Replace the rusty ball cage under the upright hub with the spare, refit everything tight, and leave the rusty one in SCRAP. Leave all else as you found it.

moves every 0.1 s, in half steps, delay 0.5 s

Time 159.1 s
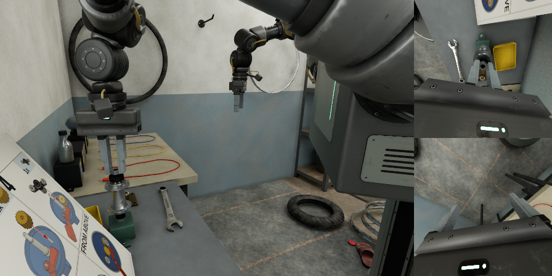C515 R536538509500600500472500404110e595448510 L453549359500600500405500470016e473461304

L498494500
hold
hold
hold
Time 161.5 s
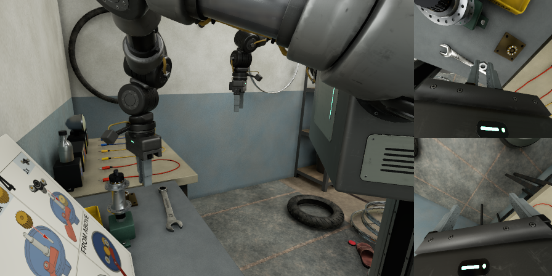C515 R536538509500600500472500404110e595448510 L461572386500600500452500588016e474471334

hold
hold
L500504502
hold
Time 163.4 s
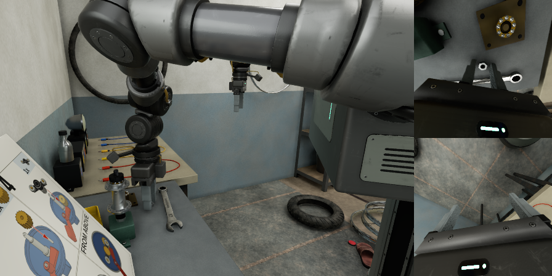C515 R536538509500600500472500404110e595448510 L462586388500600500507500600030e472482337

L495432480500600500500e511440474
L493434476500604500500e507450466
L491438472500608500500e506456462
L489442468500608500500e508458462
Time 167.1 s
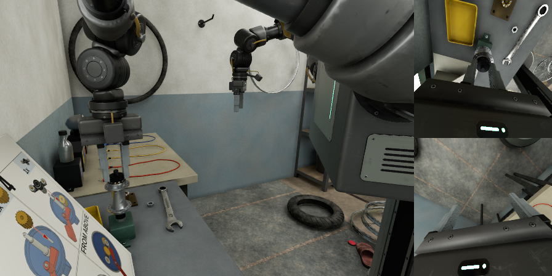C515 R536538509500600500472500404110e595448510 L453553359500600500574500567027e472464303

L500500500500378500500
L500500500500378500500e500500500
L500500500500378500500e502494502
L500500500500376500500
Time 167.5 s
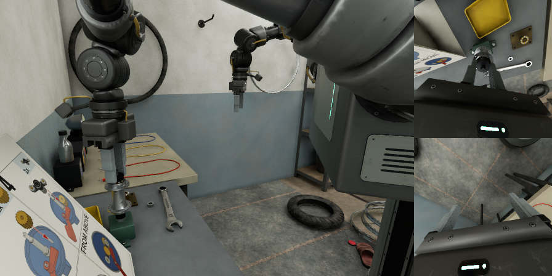C515 R536538509500600500472500404110e595448510 L453553359500600500495500600027e472465303

L500500500500378500500e500500500
L500500500500378500500e502496500
L500500500500378500500e500500500
L500500500500378500500e502496500
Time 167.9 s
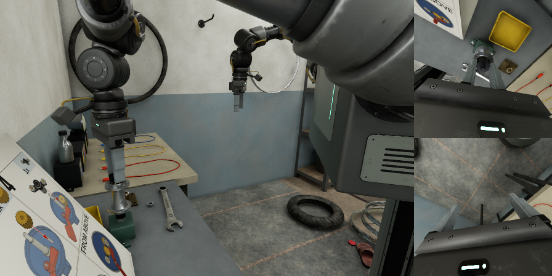C515 R536538509500600500472500404110e595448510 L453553359500600500419500558027e472464303

L500500500500382500500
L500500500500396500500
L500500500500416500500e496510496
L500500500500452500500
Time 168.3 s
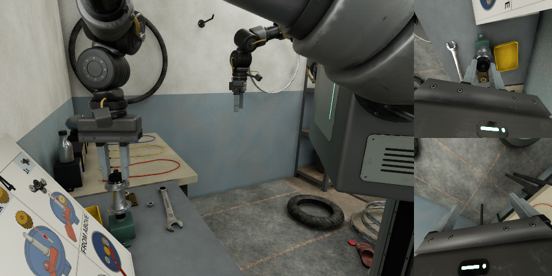C515 R536538509500600500472500404110e595448510 L453553359500600500404500473027e472464303

L500500500500482500500
hold
hold
L500500500500500500510
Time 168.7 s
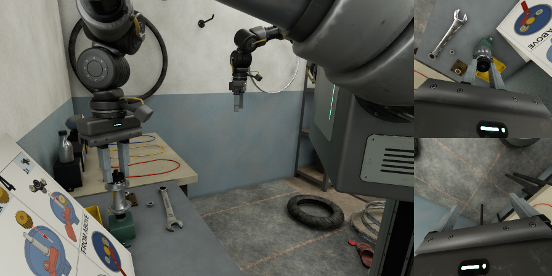C515 R536538509500600500472500404110e595448510 L453553359500600500453500412027e471466303

L500500500500500500509
hold
hold
L500500500500508500500
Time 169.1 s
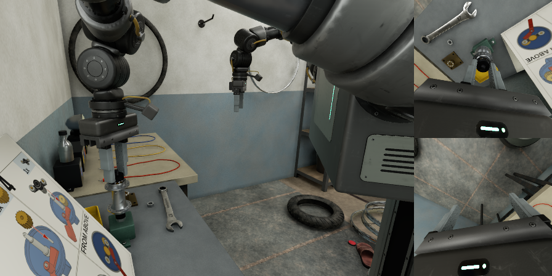C515 R536538509500600500472500404110e595448510 L453553359500600500466500406027e471466303

L500500500500550500500
L500498500500594500500
L502498500500616500500e508478504
L502500500500622500500
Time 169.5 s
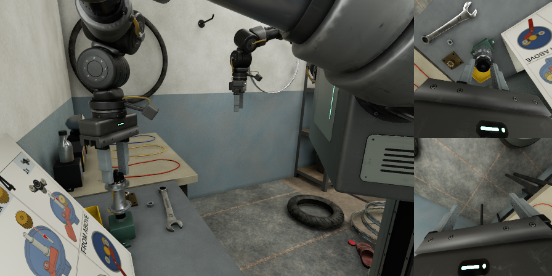C515 R536538509500600500472500404110e595448510 L453553359500600500466500406036e471466303

L500500500500624500500
L500500500500622500500e510478506
L500500498500620500500
L500498500500622500500e512476508
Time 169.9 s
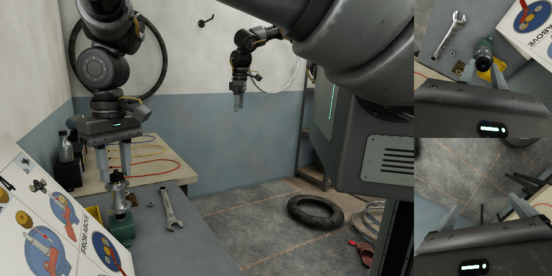C515 R536538509500600500472500404110e595448510 L453553359500600500421500439036e472464304

L500498500500622500500
L500498500500622500500e504492502
L500500500500620500500
L500502498500620500500e500498500
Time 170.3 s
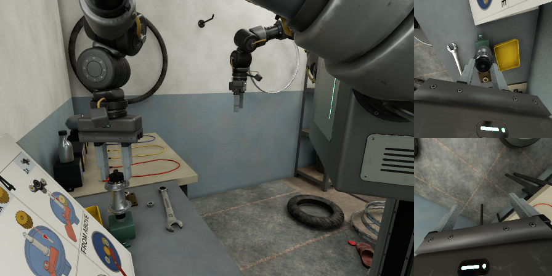C515 R536538509500600500472500404110e595448510 L453553359500600500403500524036e474459305

L500500500500622500500
L500500500502622500500e498504496
L500498500502624500500
L500500498500620500500e500500498
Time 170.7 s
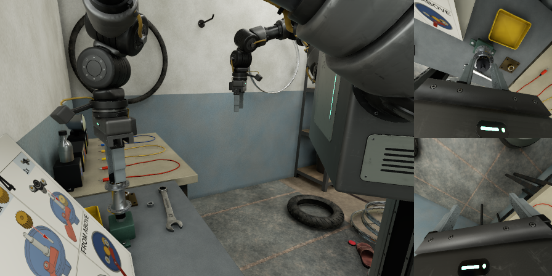C515 R536538509500600500472500404110e595448510 L453553359500600500457500590036e475457307

L500500500500620500500e498504500
L500500500500622500500
L500500500500622500500e500500498
L500500500500622500500
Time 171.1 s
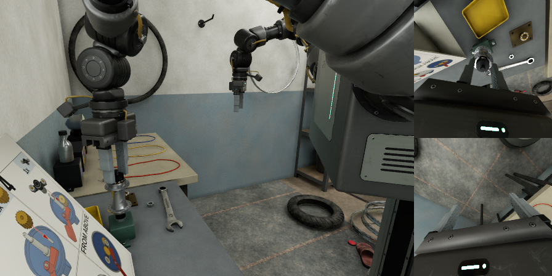C515 R536538509500600500472500404110e595448510 L453553359500600500545500589036e475456306

L500500500500622500500e498504498
L500498500502620500500
L500500500502620500500e498504496
L500500500500612500488
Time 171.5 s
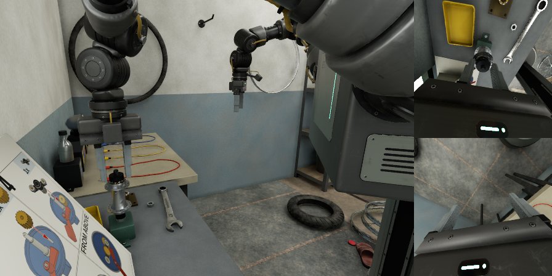C515 R536538509500600500472500404110e595448510 L453553359500600500598500522036e475456307

L500500500500574500500
hold
L500500500500504500500
hold
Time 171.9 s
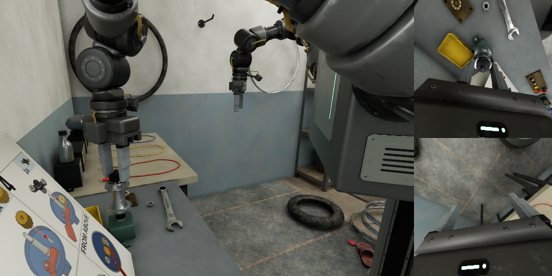C515 R536538509500600500472500404110e595448510 L453553359500600501579500438036e475456306

hold
L500500500500450500500
L500500500500400500500
L500500500500380500500
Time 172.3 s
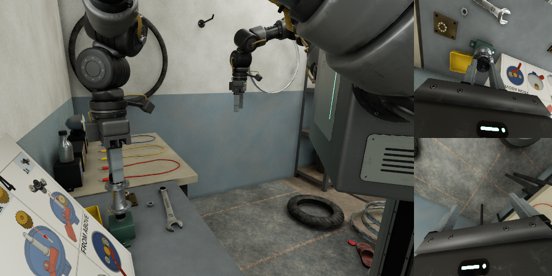C515 R536538509500600500472500404110e595448510 L453553359500600500554500416027e476456307

L500498500500380500500
L500498500500378500500
L500498500500376500500
L500498500500376500500
L500498500500378500500e496510498
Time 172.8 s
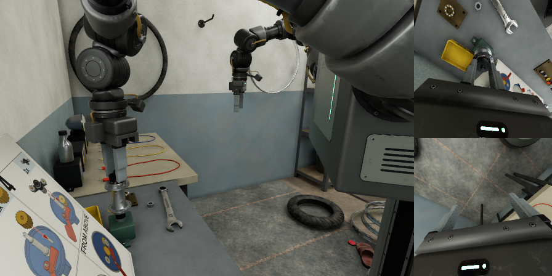C515 R536538509500600500472500404110e595448510 L453553359500600500591500459027e474459305

L500498500500378500500e502496502
L500498500500378500500
L500498500500378500500e500498500
L500498500500380500500e502496502
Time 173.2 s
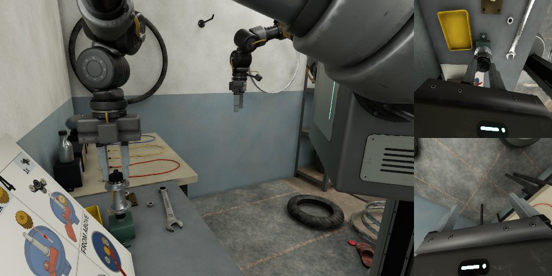C515 R536538509500600500472500404110e595448510 L453553359500600500589500546027e472464303

L502498500500380500500e500502500
L502498500500376500500e502496500
L502498500500378500500
L500498500500378500500e502494502
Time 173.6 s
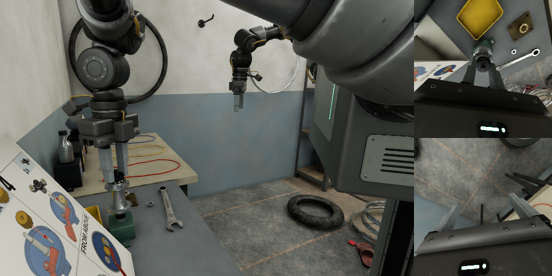C515 R536538509500600500472500404110e595448510 L453553359500600500520500598027e472464303

L500498500500378500500e502496500
L500498500500378500500e500500498
L500498500500378500500e500498500
L500498500500378500500
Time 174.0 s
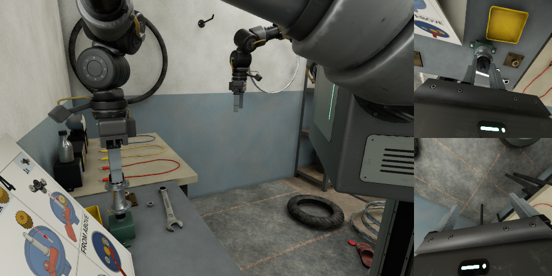C515 R536538509500600500472500404110e595448510 L453553359500600500437500577027e472465303

L500498500500378500500e502496500
L500498500500378500500e502496500
L500498500500378500500
L500498500500386500500e494514494
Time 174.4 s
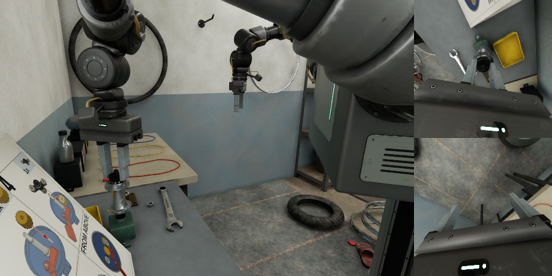C515 R536538509500600500472500404110e595448510 L453553359500600500400500499027e472464304

L500498500500428500500
hold
hold
hold
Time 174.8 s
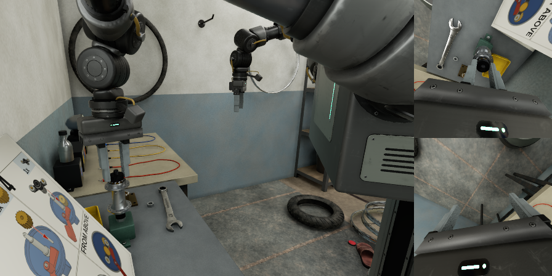C515 R536538509500600500472500404110e595448510 L453553359500600500438500421027e471465303

L500498500500500500510
L500498500500500500509
hold
hold
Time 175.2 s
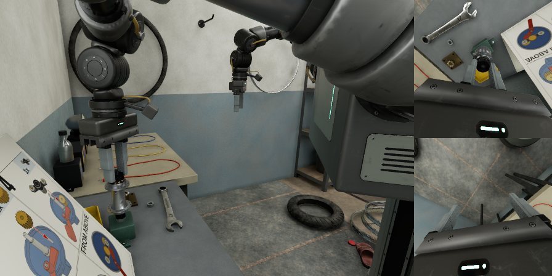C515 R536538509500600500472500404110e595448510 L453553359500600500466500406027e471466303

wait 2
L500500500500526500500
L500500500500574500500
L502500500500610500500e508480504
L502500498500620500500
L500500498500620500500
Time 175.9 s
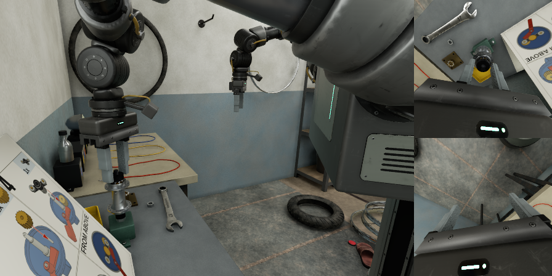C515 R536538509500600500472500404110e595448510 L453552359500600500466500406036e471466303

L500500500500622500500e510478506
L500500500500622500500
L500498500500620500500
L500500500500620500500e510478508
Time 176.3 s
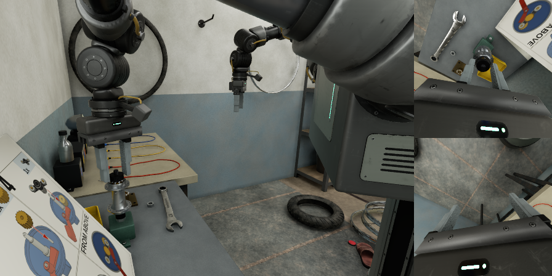C515 R536538509500600500472500404110e595448510 L453552359500600500420500439036e472463304

L500500500500624500500
L500500500500624500500e504492502
L500500500500622500500
L500500498502620500500e500500496
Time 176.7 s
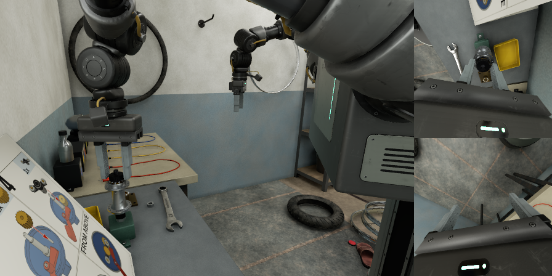C515 R536538509500600500472500404110e595448510 L453552359500600500403500523036e474459305

L500498498502620500500
L500500500500622500500e498504498
L500500500500624500500
L500500500500622500500e498504498
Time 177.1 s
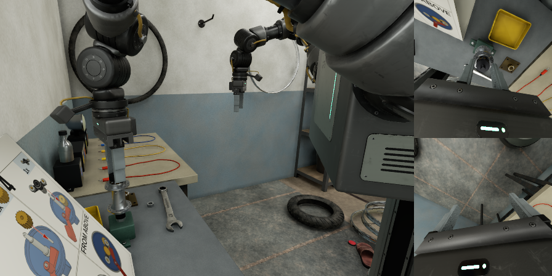C515 R536538509500600500472500404110e595448510 L453552359500600500458500591036e475456307

L500498500500622500500
L500500500500622500500e502498500
L500500500502622500500e498504498
L502500500502622500500
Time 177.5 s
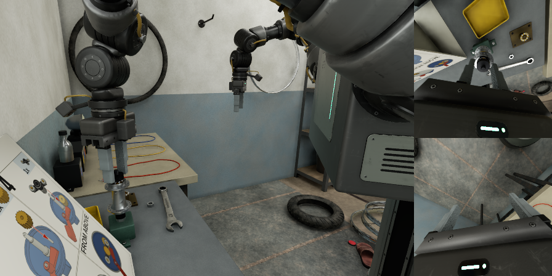C515 R536538509500600500472500404110e595448510 L453552359500600500544500590036e475456307

L500500500500622500500e498502498
L500500500500620500500
L500500500500620500500e498504498
L500498500500594500488
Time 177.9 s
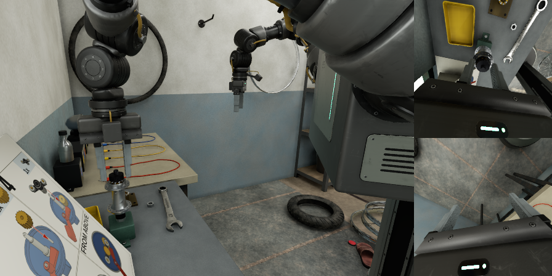C515 R536538509500600500472500404110e595448510 L453552359500600500598500522036e475456306

L500500500500546500500
L500500498500512500500
hold
L500500500
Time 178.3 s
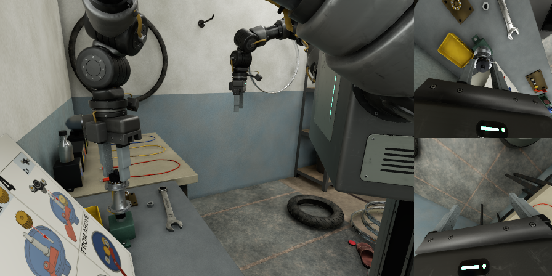C515 R536538509500600500472500404110e595448510 L453552359500600500578500438036e475456306

hold
hold
hold
L500500500500450500500
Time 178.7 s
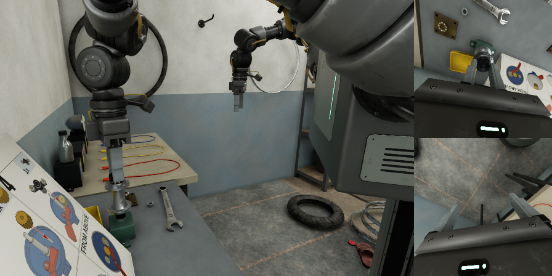C515 R536538509500600500472500404110e595448510 L453552359500600500555500416027e475456307

L500500500500400500500
L500500500500378500500
L500500500500380500500
L500500500500378500500
L500500500500378500500
L500500500500378500500
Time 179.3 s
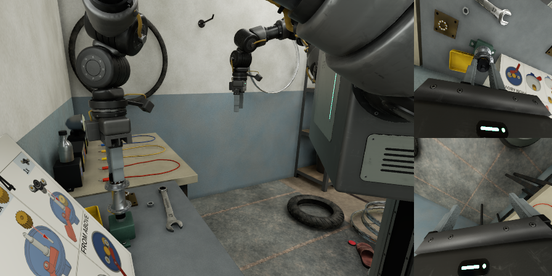C515 R536538509500600500472500404110e595448510 L453552359500600500573500432027e474458306

L500500500500378500500e498504500
L500500500500378500500e502494502
L502500500500378500500
L502500500500378500500e502498500
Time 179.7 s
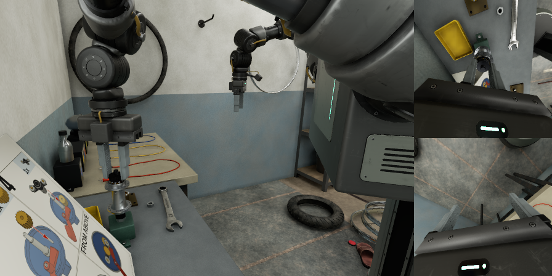C515 R536538509500600500472500404110e595448510 L453552359500600500599500514027e472463303

L502500500500378500500
L502500500500378500500e500500502
L502500500500376498500e502494502
L502500500500378498500
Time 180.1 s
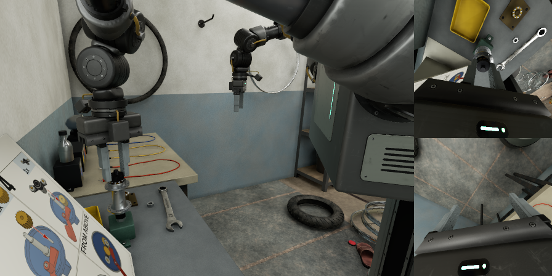C515 R536538509500600500472500404110e595448510 L453552359500600500552500586027e472465303

L502500500500380500500e500500500
L502500500500378500500e500500500
L500500500500378498500e500500502
L500500500500378498500e500500500
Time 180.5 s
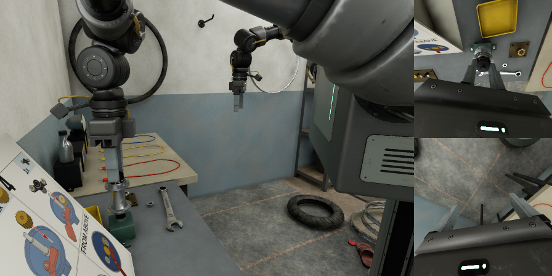C515 R536538509500600500472500404110e595448510 L453552359500600500465500594027e472464303

L500500500500378500500
L500500500500378500500e500500500
L500500500500378500500e502496502
L500500500500378500500
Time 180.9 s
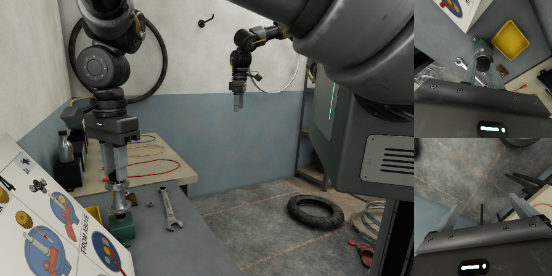C515 R536538509500600500472500404110e595448510 L453552359500600500405500532027e472464303

L500500500500388500500
L500500500500426500500
hold
hold
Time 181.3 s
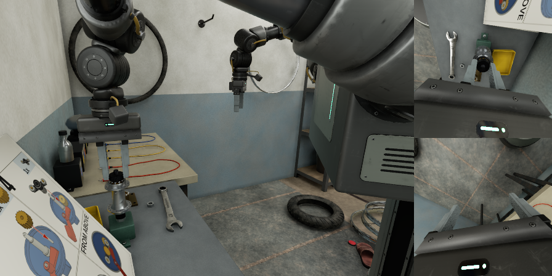C515 R536538509500600500472500404110e595448510 L453552359500600500416500446027e472464303

L500500500500500500500
hold
L500500500500500500509
hold
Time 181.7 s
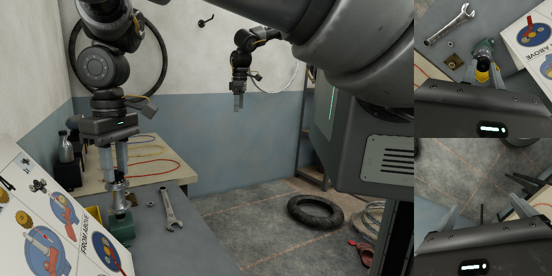C515 R536538509500600500472500404110e595448510 L453552359500600500466500406027e471467303

hold
hold
L500500500500508500500
L500500500500550500500e504488502
L500498500500596500500
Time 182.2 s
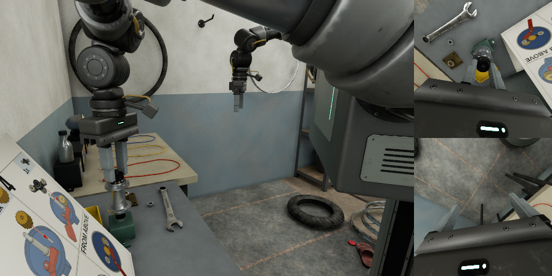C515 R536538509500600500472500404110e595448510 L453552359500600500466500406036e471467303

L502498500500618500500e510476504
L502500500500620500500
L500500500500622500500
L500500500500622500500e510476508
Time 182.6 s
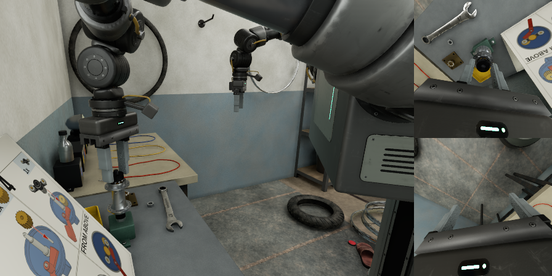C515 R536538509500600500472500404110e595448510 L453552359500600500460500408036e471466303

L500500500500620500500
L500498500500620500500
L500498500500622500500e510480508
L500500500500622500500
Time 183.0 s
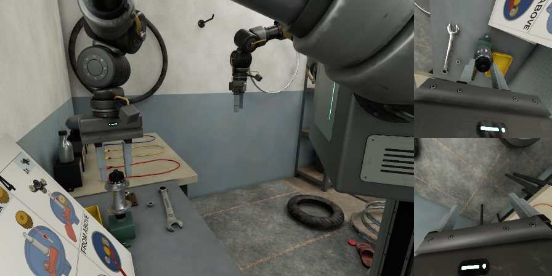C515 R536538509500600500472500404110e595448510 L453552359500600500405500469036e473462304

L500500498500622500500e502496502
L500500498500620500500
L500500498502620500500e500500498
L500500500500622500500
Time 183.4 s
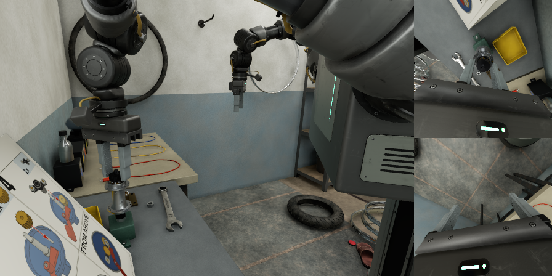C515 R536538509500600500472500404110e595448510 L453552359500600500416500554036e475457306

L500500500500624500500e498504498
L500498500500622500500
L500500500500622500500e498504496
L500500500500620500500
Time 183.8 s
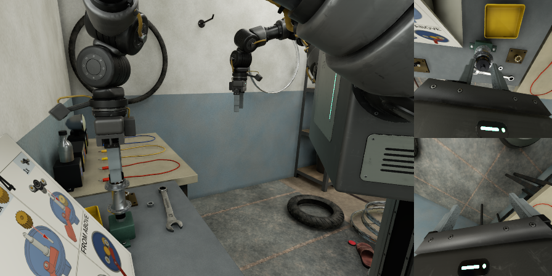C515 R536538509500600500472500404110e595448510 L453552359500600500489500599036e476456306

L500500500502622500500e500500498
L500500500502622500500e498502498
L502500500500620500500e498504498
L500500500500620500500e498504500
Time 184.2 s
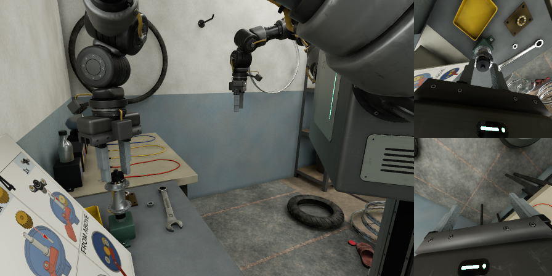C515 R536538509500600500472500404110e595448510 L453552359500600500571500570036e476456307

L500500500500622500500
L500500498500612500488
L500498500500572500500
L500500500500528500500
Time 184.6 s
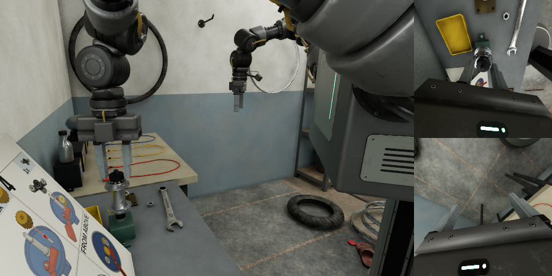C515 R536538509500600500472500404110e595448510 L453552359500600500599500489036e475456306

hold
hold
hold
L500498500500450500500
